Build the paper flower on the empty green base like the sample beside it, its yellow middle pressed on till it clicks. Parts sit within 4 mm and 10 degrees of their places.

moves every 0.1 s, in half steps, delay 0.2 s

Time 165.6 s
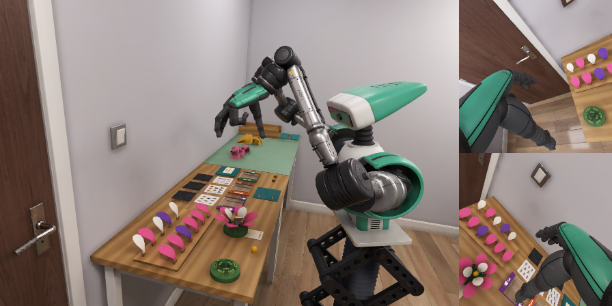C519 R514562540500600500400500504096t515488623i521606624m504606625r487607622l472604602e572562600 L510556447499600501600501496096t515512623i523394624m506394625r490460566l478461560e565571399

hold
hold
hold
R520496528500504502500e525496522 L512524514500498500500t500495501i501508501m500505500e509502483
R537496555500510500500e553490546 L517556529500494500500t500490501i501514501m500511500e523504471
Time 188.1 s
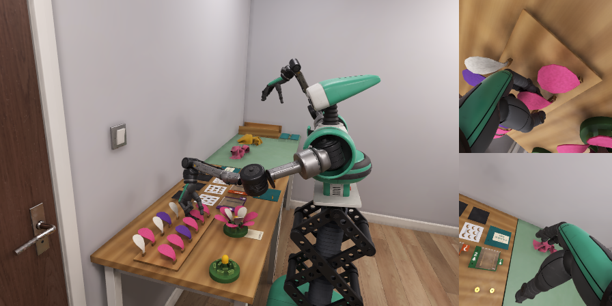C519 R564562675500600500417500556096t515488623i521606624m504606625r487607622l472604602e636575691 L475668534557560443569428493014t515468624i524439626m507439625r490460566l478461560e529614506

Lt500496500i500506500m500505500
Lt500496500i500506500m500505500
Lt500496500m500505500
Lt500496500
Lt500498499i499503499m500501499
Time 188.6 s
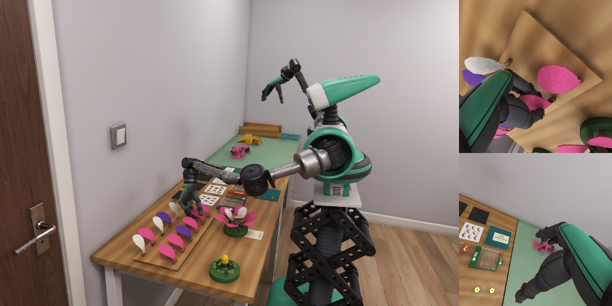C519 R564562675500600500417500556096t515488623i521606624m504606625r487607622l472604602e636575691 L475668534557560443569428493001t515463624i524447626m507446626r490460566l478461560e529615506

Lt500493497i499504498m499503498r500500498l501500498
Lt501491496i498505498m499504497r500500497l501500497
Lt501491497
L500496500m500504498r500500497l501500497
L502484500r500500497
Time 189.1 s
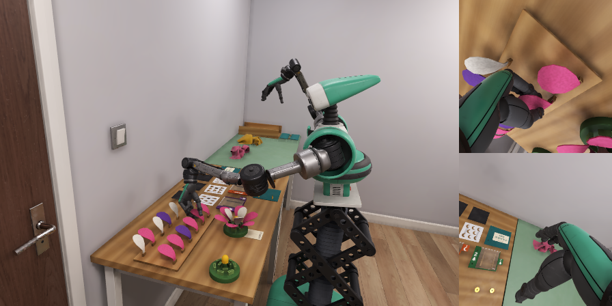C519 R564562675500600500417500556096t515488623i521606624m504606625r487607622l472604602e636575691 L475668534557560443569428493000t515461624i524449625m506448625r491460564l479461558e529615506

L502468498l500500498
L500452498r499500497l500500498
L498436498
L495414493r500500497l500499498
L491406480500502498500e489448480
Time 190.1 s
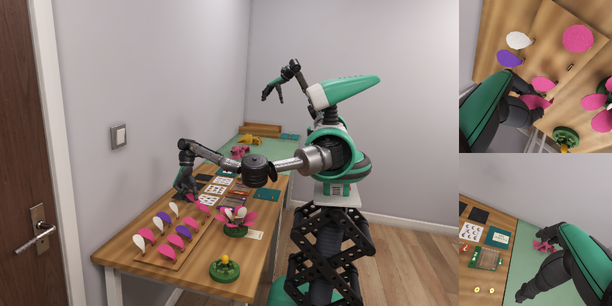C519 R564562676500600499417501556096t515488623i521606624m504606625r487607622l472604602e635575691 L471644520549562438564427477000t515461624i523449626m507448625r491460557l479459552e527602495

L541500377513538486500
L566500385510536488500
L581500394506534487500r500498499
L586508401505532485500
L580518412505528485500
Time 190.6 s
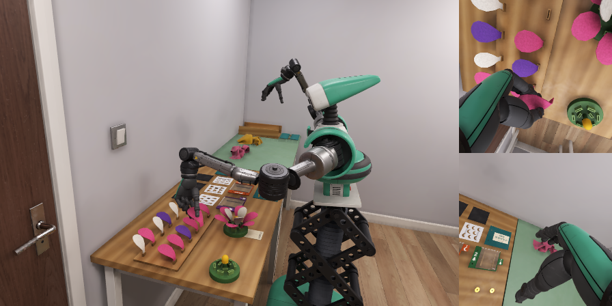C519 R564562675500600499417501556096t515488623i521606624m504606625r487607622l472604602e635575691 L479645488532565431542425449000t515461624i523449626m506448625r490458556l478458551e540600469

L555544438504518490500
L530566467
L512572488
L503560496
L500534500
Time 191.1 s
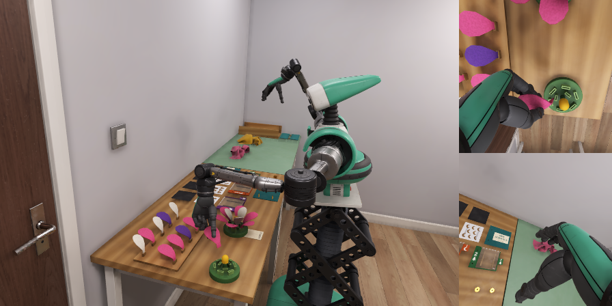C519 R565562675500600500417500556096t515488623i521606624m504606625r487607622l472604602e635575691 L493655472525564428527423442000t515461624i523449626m506448625r490457556l478458551e557597453

L500512502
hold
hold
L501508494508500501500
L504514490514498500500
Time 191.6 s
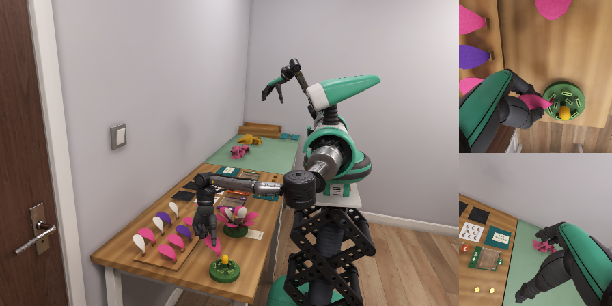C519 R565562675500600500417500556096t515488623i521606624m504606625r487607622l472604602e635575691 L493661472526564428527423442000t515461624i523449626m506448625r490457556l478458551e557599453

L504514490512498500500
L501510494
L501508496
L498504498
L496502497500500502500
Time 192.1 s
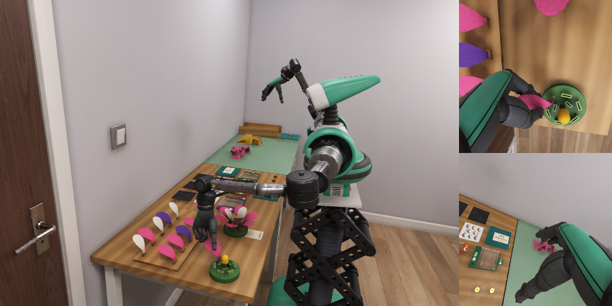C519 R565562675500600500417500556096t515488623i521606624m504606625r487607622l472604602e635575691 L494664470526569433528428437000t515461624i523449626m506448625r490457556l478458551e559598452

L496502497497500506500
L504502503492500513500
L509504508486500520500
L513508508482500525500
L513512508482500525500
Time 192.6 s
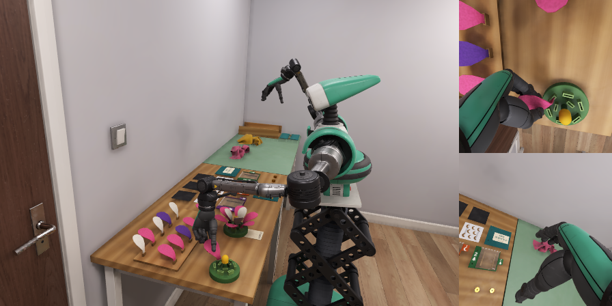C519 R564562675500600500417500556096t515488623i521606624m504606625r487607622l472604602e635575691 L493665471522568430532427439000t515461624i523449625m507448625r490457556l478458551e560598451

L509510506489500516500
hold
hold
L500500500500500500500
Lt500494498i500503499m500503499
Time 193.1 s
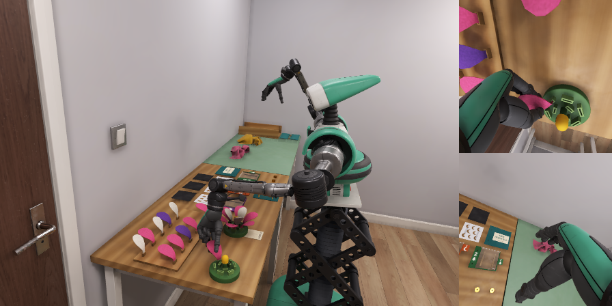C519 R564562675500600500417500556096t515488623i521606624m504606625r487607622l472604602e635575691 L495667472513563423543427447000t515461624i523449625m507448625r490457556l478458551e563596449

Lt500498500i500501500m500501500
Lt500501500i500499500m500499500
Lt500501500m500498500
Lt500502500i500498500m500498500
Lt500502500i500497500m500497500
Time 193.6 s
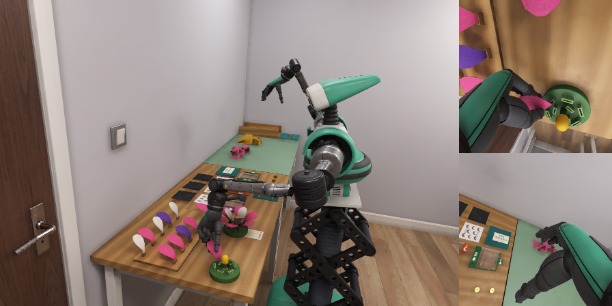C519 R564562675500600500417500556096t515488623i521606624m504606625r487607622l472604602e635575691 L495667472513563423543427447000t515463624i524449626m507447625r490457556l478458551e563596449

Lt500505500i500493500m500493500r500501501l500501501
Lt500508500i500488500m500490500r500501502
Lt500506500r500502506l500501504
Lr500501504l501503505
Lr500501507l501502506
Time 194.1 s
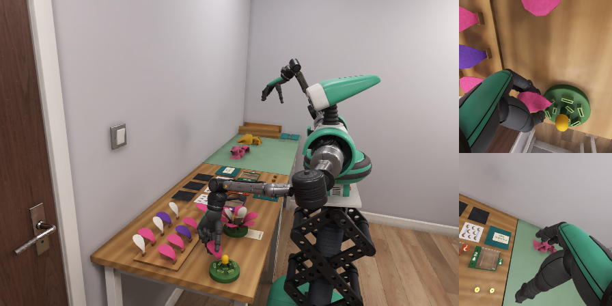C519 R564562675500600500417500556096t515488623i521606624m504606625r487607622l472604602e635575691 L495667472513563423543427447016t515469624i523439626m507438625r490458557l478459551e563596449

hold
L497498504498500502500r500501504l500499503
L486492520493496507500l500500502
L475486538490492512500r500500501
L465478553505494519500
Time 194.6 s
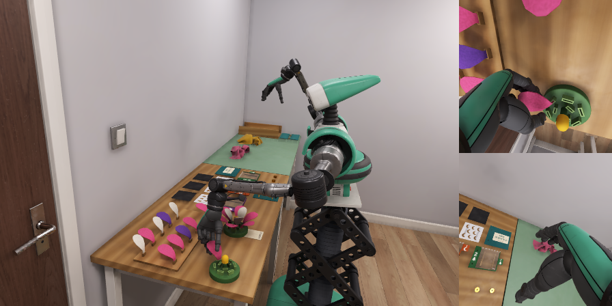C519 R564562675500600500417500556096t515488623i521606624m504606625r487607622l472604602e635575691 L495667472512562423544427448021t515471624i524435626m507435625r490460565l478461559e563596449

L462470554522498524500
L476442536525500520500
L491416519516498511500
L490414535511490508500
L482432568509480508500
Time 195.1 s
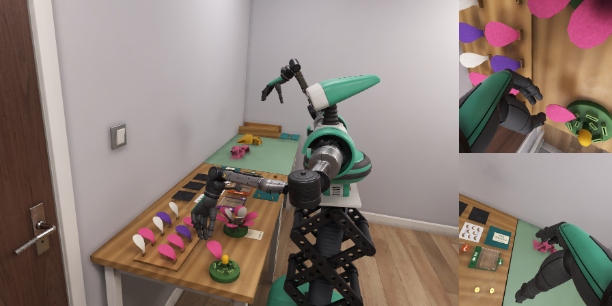C519 R564562675500600500417501556096t515488623i521606624m504606625r487607622l472604602e635575691 L487657483505571429556440444021t515471624i524435626m507435625r490460566l478461560e560597451

L473462601507472507500
L467486620507468507500e419534571
L468498628507466507500e417532585
L470498627507466507500e423528594
L472498627505466509500e430526602
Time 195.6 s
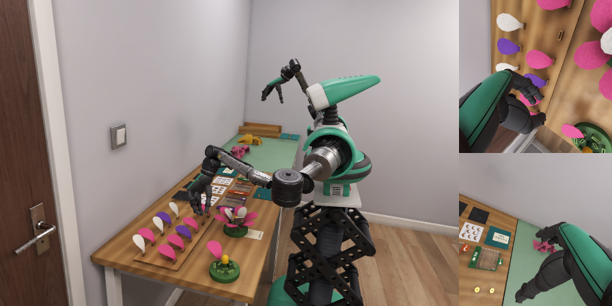C519 R564562675500600500417500556096t515488623i521606624m504606625r487607622l472604602e635575691 L481646505514576437571448453021t515471624i524435626m507435625r490460566l478461560e549601460

L470498627504466511500e439518609
L470500627504466511500e446512615
L471500625504468511500
L475518609503472509500
L479532588503478509500
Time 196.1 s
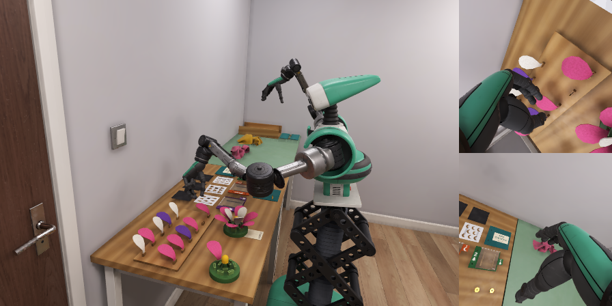C519 R564562675500600500417500556096t515488623i521606624m504606625r487607622l472604602e635575691 L474645538526580447586455475021t515471624i524435626m507435625r490460566l478461560e531606486

L490546549501488504500
L497546518502496502500
L500532498
hold
hold
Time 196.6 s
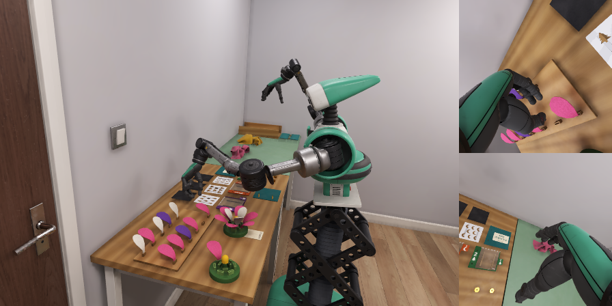C519 R564562675500600500417500556096t515488623i521606624m504606625r487607622l472604602e635575691 L470654554530582452590459487021t515471624i524435626m507435625r490460566l478461560e527609505

hold
L500536502497502493500t500501500i500499500m500498500
L500568502494502485500
L508566499492502474500
L515534496490502466500
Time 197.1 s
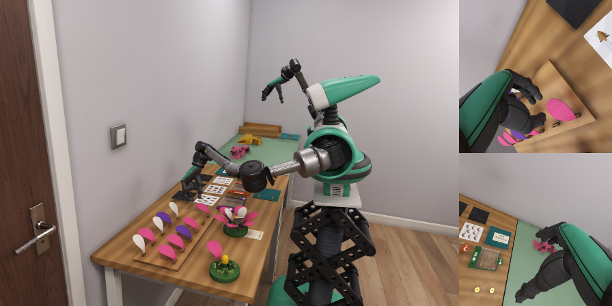C519 R565562675500600500417500556096t515488623i521606624m504606625r487607622l472604602e635575691 L470660554532581450589456487022t515472624i524435626m507434625r490460566l478461560e528611505

L519516495490502466500
L521512493491500470500
L532510489492500476500
L543510485493500481500
L532506489496500487500
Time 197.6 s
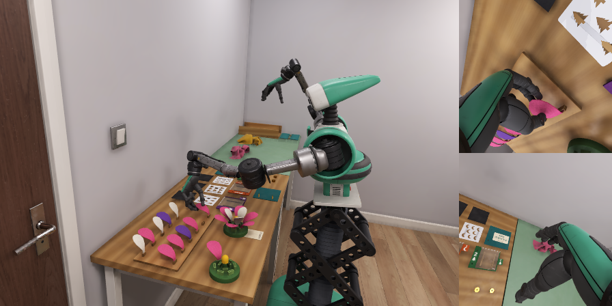C519 R564562675500600500417500556096t515488623i521606624m504606625r487607622l472604602e635575691 L475667552552565444574433491023t515472624i524434626m507433625r490460566l478461560e528612517

hold
hold
hold
Lt500497500i500504500m500503500
Lt500495500i500506500m500505500
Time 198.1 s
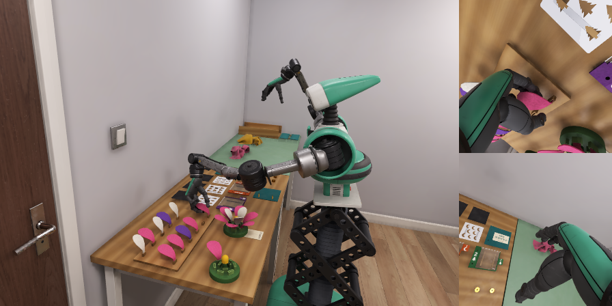C519 R564562675500600500417500556096t515488623i521606624m504606625r487607622l472604602e635575691 L480668551556560443568428492023t515472624i524434626m507433625r490460566l478461560e528614516

Li500506500m500505500
Lt500495500i500506500m500505500
Lt500496500i500506500m500505500
Lt500496500i500507500m500505500
Lt500496500i500507499m500505500
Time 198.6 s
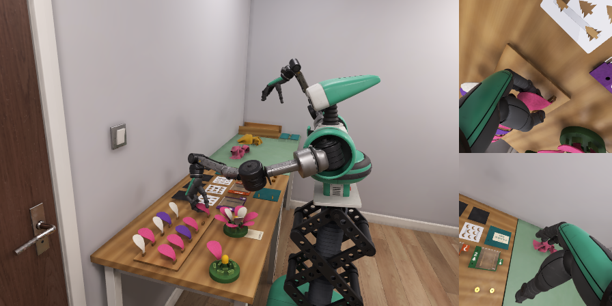C519 R564562675500600500417500556096t515488623i521606624m504606625r487607622l472604602e635575691 L480668551556560443568428492011t515466624i524442626m507440625r490460566l478461560e528614516

Lt500496500m500505500
Lt500495500m500506500
Lt500499500m499501500
L500498498t501495498i499503499m499502498r500500499l501500499
L502484498t501491496i499505498m499503497r500500497l501500497
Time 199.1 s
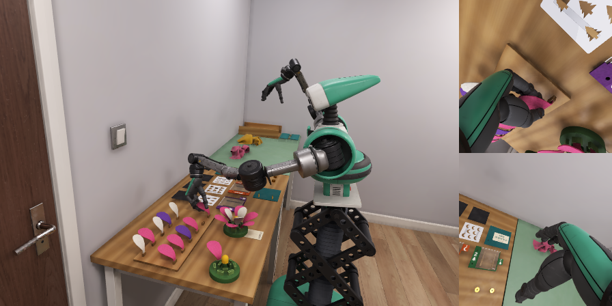C519 R564562675500600500417500556096t515488623i521606624m504606625r487607622l472604602e635575691 L480668551556560443568428492000t515462625i524449625m507447626r490460566l478461560e528614516

L502468500e495484491
L502450500r500500497l501500497e491476492
L500436498t501492498r500500497l501499497e491470490
L497416493r500500497e489454484
L495406483500504500500r500500497l500500498e484434473
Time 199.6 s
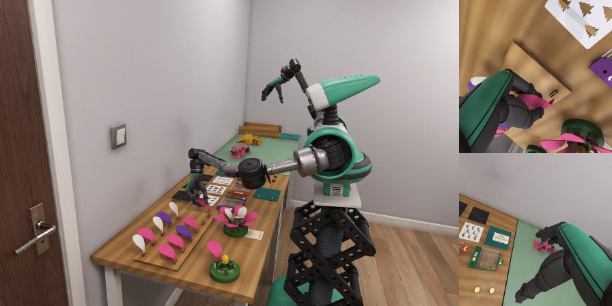C519 R564562675500600500417500556096t515488623i521606624m504606625r487607622l472604602e635575691 L481661551556560443569428492000t515461624i524450625m506447625r490460563l479461556e527611514

L493426460504528499500i498504499r500500497l500500498e489434443
L492458438509554495500e500444415
L492484417512568492500e513466399
L494496406512572490500i499505498m500503499r499499498l500499499e524486393
L501500399510572488500e535494390
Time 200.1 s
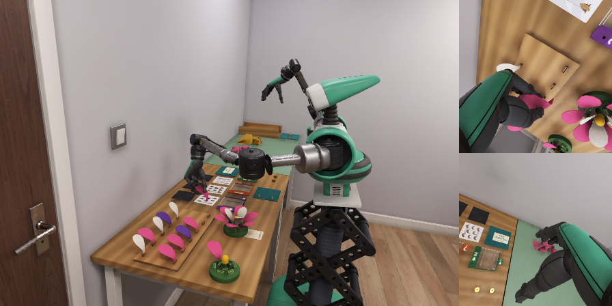C519 R564562675500600499417501556096t515488623i521606624m504606625r487607622l472604602e635575691 L479644541541561433563428472000t515461624i523449626m506447625r491460558l479460553e525598503

L513500397508572487500
L530500394506572487500r500499499l500499499
L545500388504572487500
L562500387503570484500
L574500387501568484500r500498499
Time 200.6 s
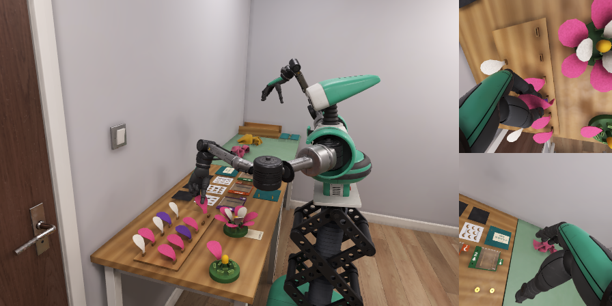C519 R564562675500600499417501556096t515488623i521606624m504606625r487607622l472604602e635575691 L481644514500565424525426437000t515461624i524450625m506447625r490459557l478459551e536595474

L582500388498566486500
L583500390496564487500
L582506396494562487500
L574518409494558489500
L551544436495538493500
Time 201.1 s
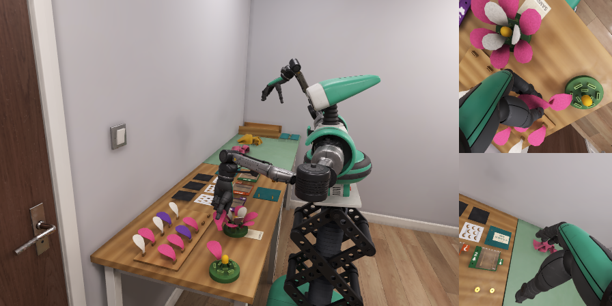C519 R564562675500600499417501556096t515488623i521606624m504606625r487607622l472604602e635575691 L499645486463566435477426437000t515461624i524450625m506447625r490457556l478459551e564591448

L526568464497516495500
L509572485
L501558496
L500532500
hold
